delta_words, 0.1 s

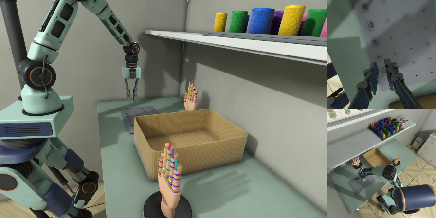R -166 382 1046, 0 100 -1, 94 1 35, 18. Base. Camera 531, 2 39 92, 100 -6 0

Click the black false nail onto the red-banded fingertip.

R left 24 down 21 away 53 tipaway 0
